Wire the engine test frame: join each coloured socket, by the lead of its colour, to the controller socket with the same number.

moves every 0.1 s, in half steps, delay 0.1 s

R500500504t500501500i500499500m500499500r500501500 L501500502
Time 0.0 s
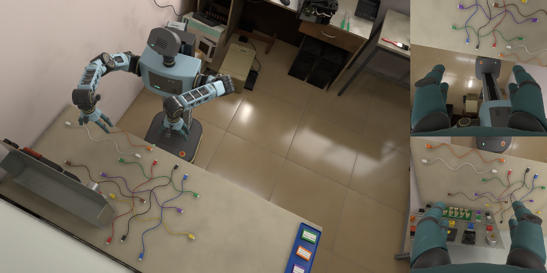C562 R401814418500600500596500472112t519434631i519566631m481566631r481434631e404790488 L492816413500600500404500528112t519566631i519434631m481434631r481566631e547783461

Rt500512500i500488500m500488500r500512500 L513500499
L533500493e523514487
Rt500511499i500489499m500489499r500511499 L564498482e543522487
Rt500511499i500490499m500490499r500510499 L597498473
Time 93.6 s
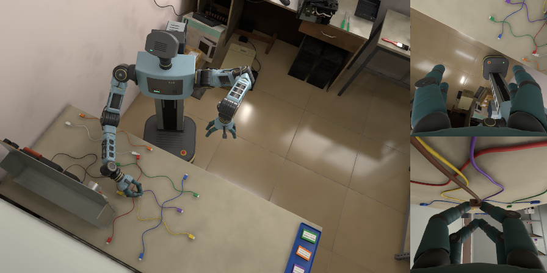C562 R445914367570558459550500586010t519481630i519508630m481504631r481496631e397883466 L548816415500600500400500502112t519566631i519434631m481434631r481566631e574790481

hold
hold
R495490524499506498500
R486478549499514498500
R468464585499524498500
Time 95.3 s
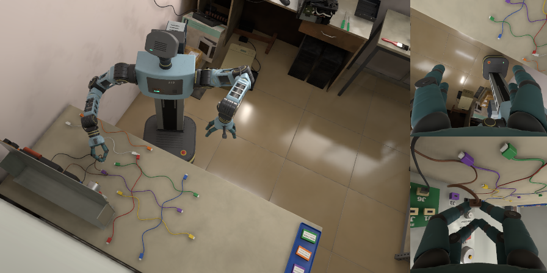C562 R389897411530553421593500536010t519481630i519508630m481504631r481496631e371887529 L548816415500600500400500502112t519566631i519434631m481434631r481566631e574790481

R349478579497544499500
R352476579496544500500
R351476578497544502500
R349476574497546502500
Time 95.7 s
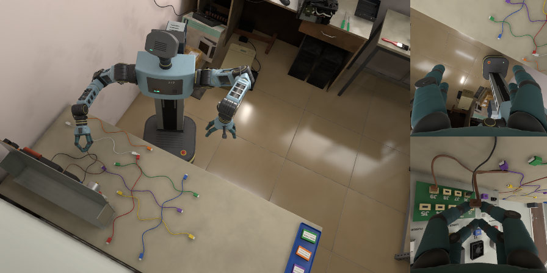C562 R364893423510551415599499512010t519481630i519508630m481504631r481496631e376886542 L548816415500600500400500502112t519566631i519434631m481434631r481566631e574790481

R348476565498546501500
R350480535497548499500
R355482495496548500500e471504452
R373492438497548502500e454506415
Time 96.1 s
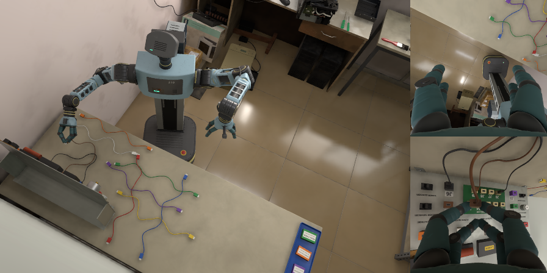C562 R338889433488550414599500486010t519481630i519508630m481504631r481496631e377885545 L548816415500600500400500502112t519566631i519434631m481434631r481566631e574790481

R398504397497544502500e449506389
R425520388497536502500
R445534403499526503500
R462540429
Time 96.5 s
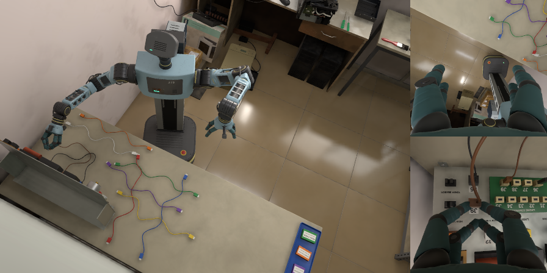C562 R319890419468548419593499463010t519482630i519508630m481504631r481496631e370886529 L548816415500600500400500502112t519566631i519434631m481434631r481566631e573790481

R474538450
R485528474
hold
hold
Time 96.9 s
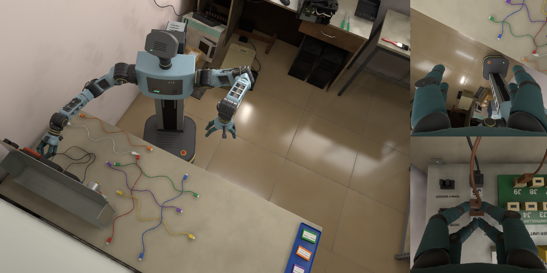C562 R314896409463548421590500457010t519482630i519508630m481504631r481496631e367886520 L548816415500600500400500502112t519566631i519434631m481434631r481566631e574790481

hold
hold
hold
R499488494500500504500
R498480488501500506500
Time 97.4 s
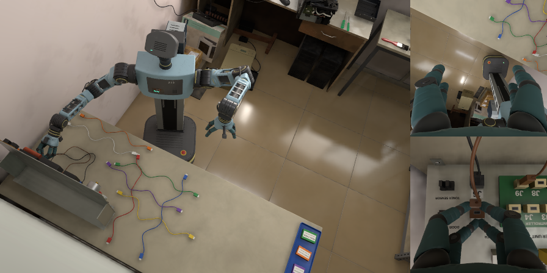C562 R313897408462548421590500457010t519482630i519508630m481504631r481496631e367886519 L548816415500600500400500502112t519566631i519434631m481434631r481566631e574790481

R496476481502500508500
R495480482503500505500
R494486485
R495492487501500502500
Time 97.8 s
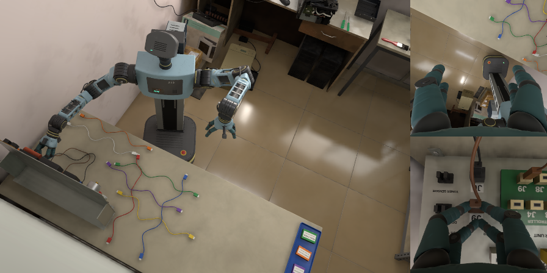C562 R312894405461548421590504457010t519482630i519508630m481504631r481496631e366884517 L548816415500600500400500502112t519566631i519434631m481434631r481566631e574790481

R495496491
R497498495
R498498497
R498500497
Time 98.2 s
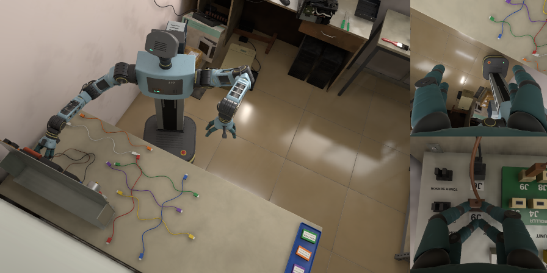C562 R312893404460548422590505457010t519482630i519508630m481504631r481496631e365883515 L548816415500600500400500502112t519566631i519434631m481434631r481566631e574790481

hold
hold
R495502491t499538475
R490502487497498502500
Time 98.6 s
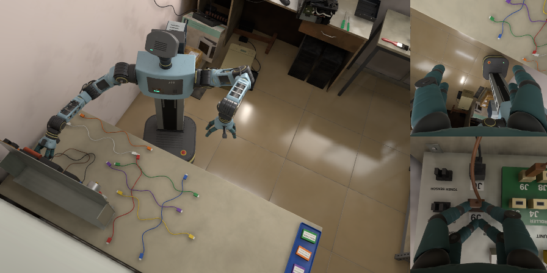C562 R312893404460548422590505457010t519482630i519508630m481504631r481496631e365883515 L548816415500600500400500502112t519566631i519434631m481434631r481566631e573790481

R487504482
R485506478495496503500
R486508480t500536476
hold
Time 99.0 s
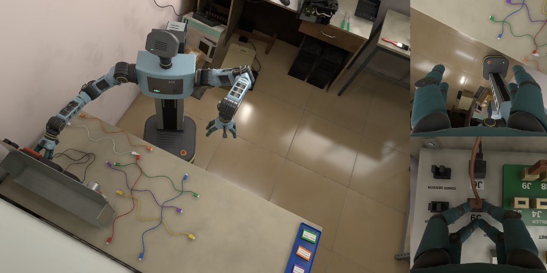C562 R311893402461547421591504458010t518483629i519509630m481504631r481496631e364883513 L548816416500600500400500502112t519566631i519434631m481434631r481566631e573790481

hold
hold
hold
R493504495500502500500t500529484i500459465m500459461r500542461
R494502501502504499500t500511496i500483491m500483490r500517490
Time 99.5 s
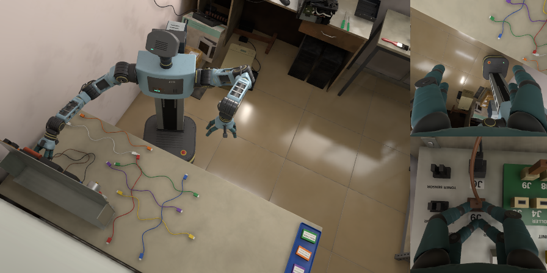C562 R311893402461547420591505459010t518483629i519509630m481504631r481496631e364882513 L548816416500600500400500502112t519566631i519434631m481434631r481566631e573790481

R493500504t500499500i500501500m500501500r500499500
R496498505t500497500i500503500m500503500r500497500
R497498506t500496500i500503500m500504500r500496500
hold
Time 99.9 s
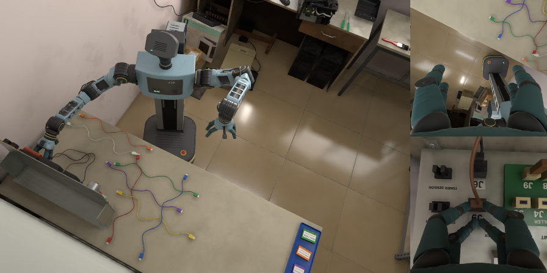C562 R310893402460548422590504457017t519480629i519513631m481508632r481493632e364882513 L548816415500600500400500502112t519566631i519434631m481434631r481566631e573790481

Rt500499500
R503498505t500504500
R508496518499500498500t500507500i500499499
R518492536497500495500t500501500i500507499m500509499r500491499
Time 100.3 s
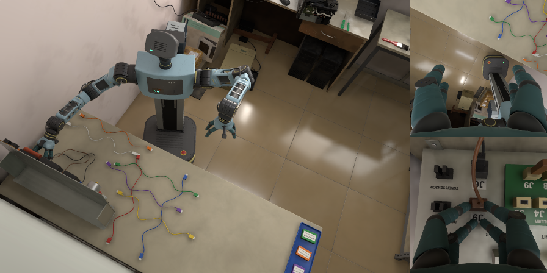C562 R310893403460548422590504457019t519481629i519516631m481510632r481490632e364882514 L548816415500600500400500502112t519566631i519434631m481434631r481566631e574790481

R531486563498500492500t500495501i500511499m500516499r500484499
R543480584498500492500t500493502i500510500e531522567
R553474606501500493500i500505501e542524582
R560470618504502495500t500497501m500503500
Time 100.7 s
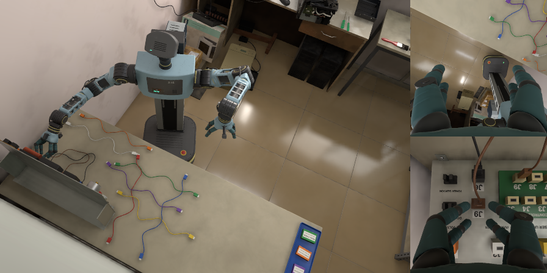C562 R315891413462548421590500457032t519477630i519525631m481523631r481477631e367885522 L548816415500600500400500502112t519566631i519434631m481434631r481566631e574790481

R565472627507502496500r500499500
R566476628507502496500i500499500
R565482627507500496500
R563488619505500497500
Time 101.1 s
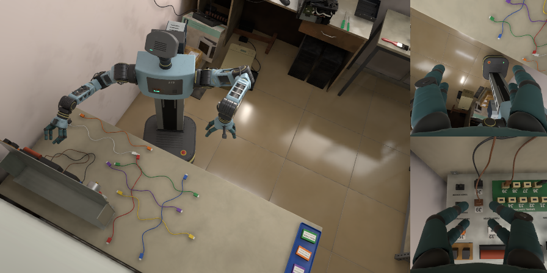C562 R325887435462552423590499456034t519475631i519525631m481525631r481475631e376888538 L548816415500600500400500502112t519566631i519434631m481434631r481566631e574790481

R552494597505500497500
R538498571
R521500541
hold
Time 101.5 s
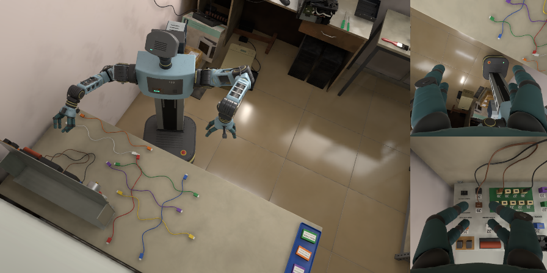C562 R333886450463554425590499455034t519475631i519525631m481525631r481475631e387888552 L548816415500600500400500502112t519566631i519434631m481434631r481566631e573790481

hold
hold
R501498502
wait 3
B503506500
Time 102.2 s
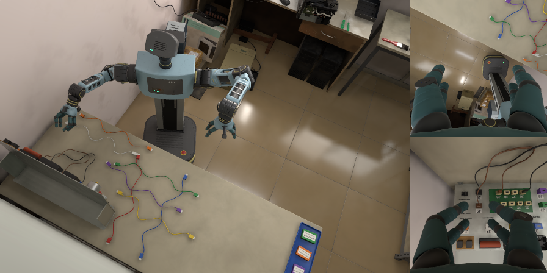C562 R334886451463554425590499456034t519475631i519525631m481525631r481475631e389887553 L548816415500600500400500502112t519566631i519434631m481434631r481566631e573790481

B507515500
R504498500501500502500 B513527500
B517537500
B522546500
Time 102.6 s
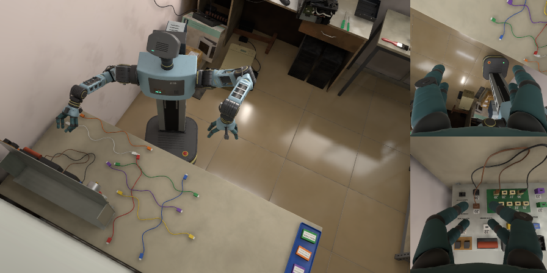C562 R338887449463554425590499456034t519475631i519525631m481525631r481475631e394887551 L552815413500600500400500502112t519566631i519434631m481434631r481566631e579790478

B525553501
B528558501
B529561500
B529562500
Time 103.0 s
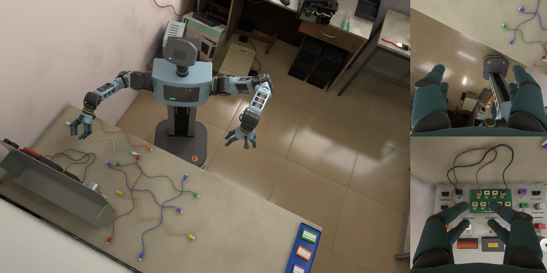C562 R360886438463555425590500456034t519475631i519525631m481525631r481475631e415887540 L574816402500600500400500502112t519566631i519434631m481434631r481566631e600790468

B528561500
B527557500
R500498504 B524551500
B520543501
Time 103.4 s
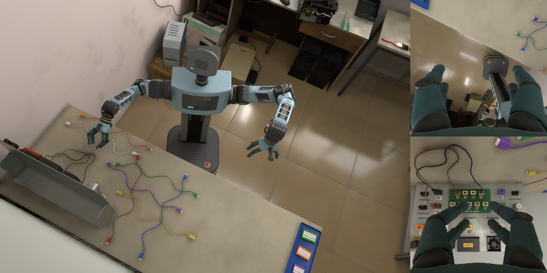C562 R386886425463555425590500456034t519475631i519525631m481525631r481475631e440887528 L600816389500600500400500502112t519566631i519434631m481434631r481566631e625790455

B516534501
B512523500
B506512500
hold
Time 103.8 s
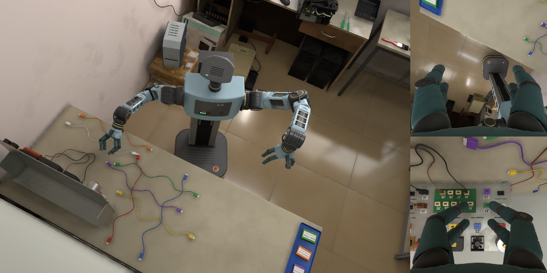C562 R401886418463554425590500456034t519475631i519525631m481525631r481475631e455887520 L615816382499600500400499502112t519566631i519434631m481434631r481566631e640790448

hold
hold
hold
hold
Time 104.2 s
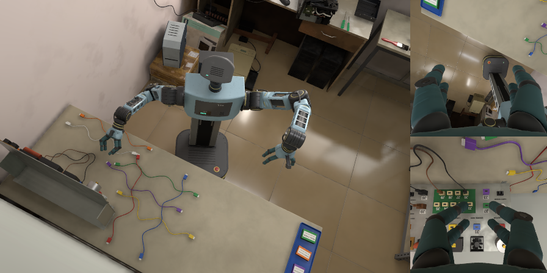C562 R401886418463555425590500456034t519475631i519525631m481525631r481475631e456887520 L615815382500600500400500502112t519566631i519434631m481434631r481566631e641790448

hold
hold
hold
R504510491500510500500
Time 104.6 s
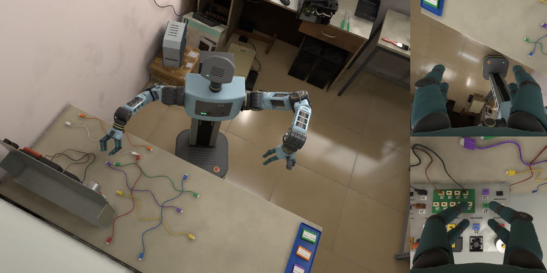C562 R401886417463555425590500456034t519475631i519525631m481525631r481475631e456887520 L615816382500600500400500502112t519566631i519434631m481434631r481566631e641790448

R510522476502520499500 L501500502
R517538456502536496500
R522550442504550495500
R527558430504560495500
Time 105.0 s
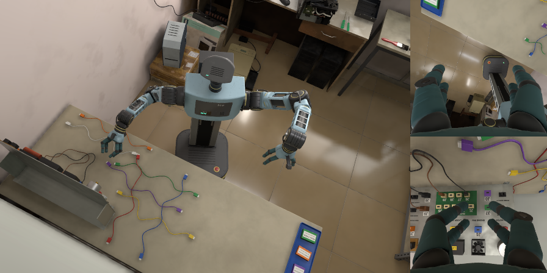C562 R402889414457556429585500448034t519475631i519525631m481525631r481475631e456890516 L615816382500600500400500502112t519566631i519434631m481434631r481566631e641790448

R530558423504566495500
R531554420504568495500
R533546420504568495500
R533536417503568494500
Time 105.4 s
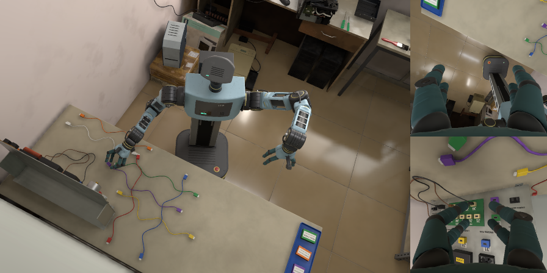C562 R406900402436559451561499420034t519475631i519525631m481525631r481475631e458900496 L615816382500600500400500502112t519566631i519434631m481434631r481566631e641790448

R537528415503568494500
R539518411502568495500
R540508408502566495500
R540498408502564495500
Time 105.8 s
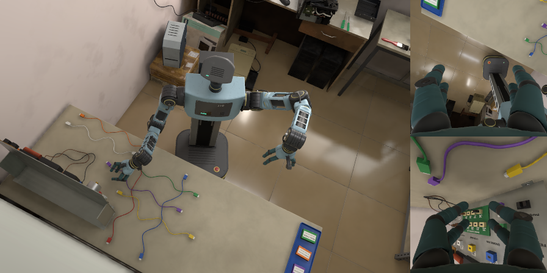C562 R412906388424563481524499403034t519475631i519525631m481525631r481475631e464902468 L615816382500600500400500502112t519566631i519434631m481434631r481566631e641790448

R539492414501560493500
R533490428500550496500
R524492449498536497500
R514494472499520498500
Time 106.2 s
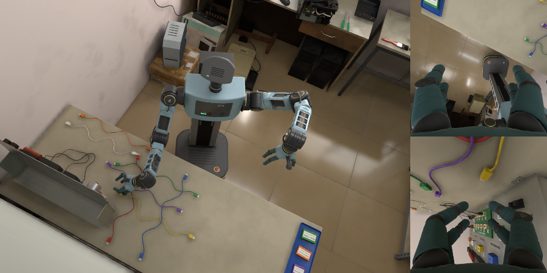C562 R419906374424565509488500401034t519475631i519525631m481525631r481475631e471893441 L615816382500600500400500502112t519566631i519434631m481434631r481566631e641790448

hold
hold
hold
hold
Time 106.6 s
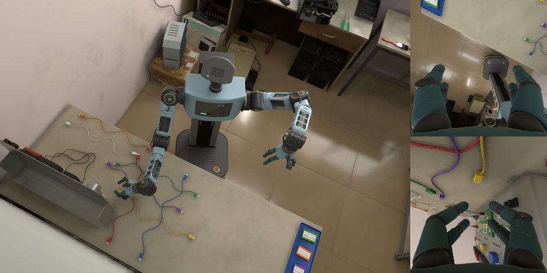C562 R421905370426565516479500402034t519475631i519525631m481525631r481475631e472888435 L615816382500600500400500502112t519566631i519434631m481434631r481566631e641790448

hold
R497506502501510502500
R494514501502520508500
R489532497505536513500
R485550497506544515500
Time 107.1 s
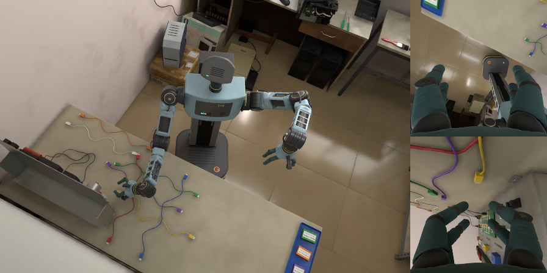C562 R420907370426563522472500404034t519475631i519525631m481525631r481475631e472887434 L615816382500600500400500502112t519566631i519434631m481434631r481566631e641790448

R483568503505538513500
R483580507t500505500i500495500m500495500r500505500
R486576512
R488560511t500505500i500495500m500495500r500505500
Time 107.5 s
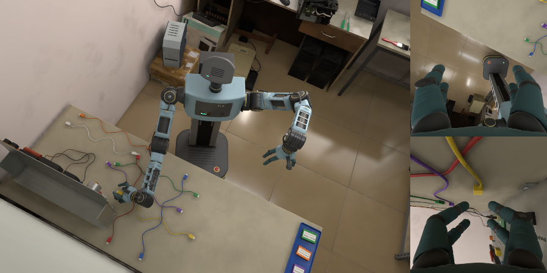C562 R417918370427557538454500411029t519478631i519523631m481523631r481477631e472875424 L615816381500600500400500502112t519566631i519434631m481434631r481566631e641790448

R493534508t500505500i500495500m500495500r500505500
Rt500505500i500495500m500495500r500505500
R499504503499500498500t500505500i500495500m500495500r500505500
Rt500505500i500495500m500495500r500505500
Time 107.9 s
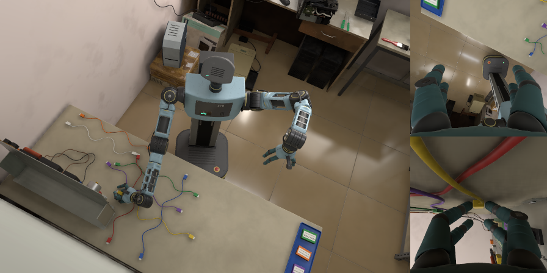C562 R416924371427557538454500411018t519484631i519518631m481517631r481483631e471873423 L615816382500600500400500502112t519566631i519434631m481434631r481566631e641790448

Rt500505500i500494500m500495500r500505500
R500502504t500500499i500499499m500495500r500505500
Rt500499499i500499499m500495500r500505500
Rm500495500r500505500
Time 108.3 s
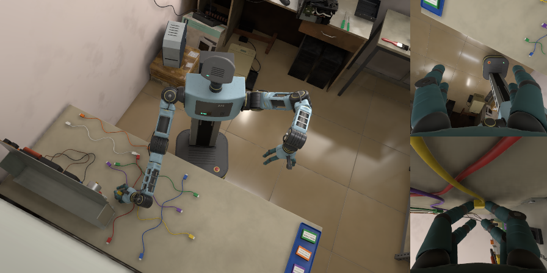C562 R416924371427557538453499412016t518486631i519518632m481511631r481489631e471872422 L616816382500600500400500502112t519566631i519434631m481434631r481566631e641790448

R500500504m500495500r500505500
Rm500495500r500505500
Rt500507497i500487495m500489494r500511494
R502496503t500523488i500465480m500468477r500531477
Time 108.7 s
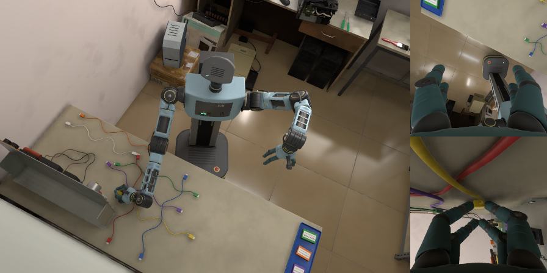C562 R415924371428558538453500412016t518485631i519517631m481507632r481493631e471872423 L615816382500600500400500502112t519566631i519434631m481434631r481566631e641790448

R505490504t500534477i500452460m500456455r500543456
R506478503t500534476i500452457m500456453r500543454
R509462500t500528482i500457466m500461463r500539464
R511450499t500523488i500462474m500466472r500533473
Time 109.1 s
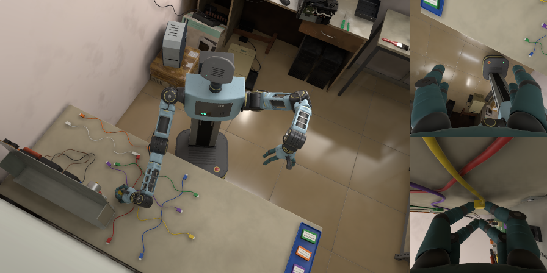C562 R416922371428558538454500411011t518488629i519515630m481504630r481496629e471873423 L615816382500600500400500502112t519566631i519434631m481434631r481566631e641790448

R511448499t500518492i500469482m500472480r500527481
R509456500t500515493i500472485m500475483r500524484
R505472502t500520490i500467480m500470478r500529479
hold
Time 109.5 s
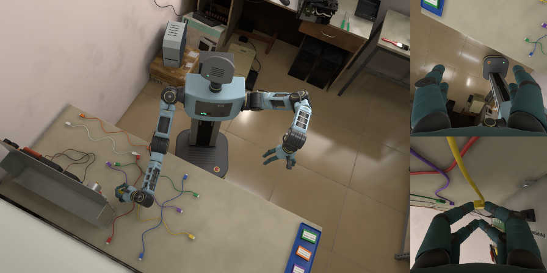C562 R418915370428558538454500411012t518487629i519515630m481505630r481495630e472876425 L615816382500600500400500502112t519566631i519434631m481434631r481566631e641790448

Rt500516493i500472485m500475483r500524484
hold
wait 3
R500498504
hold
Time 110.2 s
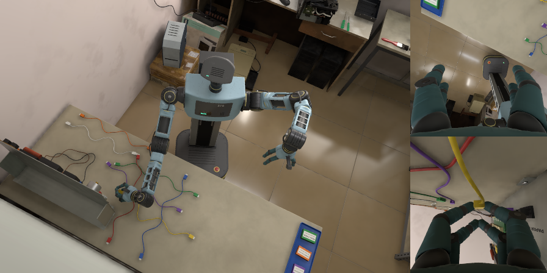C562 R418914370428558538454500411012t518487629i519515630m481505630r481495630e472875424 L615816382500600500400500502112t519566631i519434631m481434631r481566631e641790448

hold
hold
R489496520500490500500
R476490543498480501500
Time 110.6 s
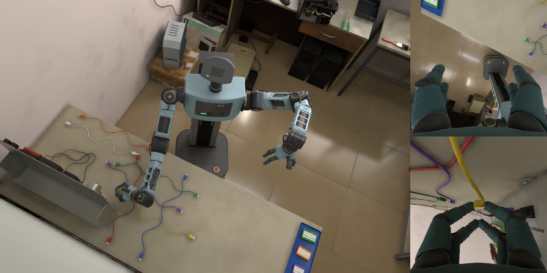C562 R418914370428558538454500411012t518487629i519515630m481505630r481495630e472876425 L615816382500600500400500502112t519566631i519434631m481434631r481566631e641790448

R457484577499464503500
R444478605499452503500t500522489i500465478m500468476r500531477
R431474626502440503500t500526485i500460471m500464469r500536470e460604681
R427472635501434506500t500529483i500456466m500460463r500539464
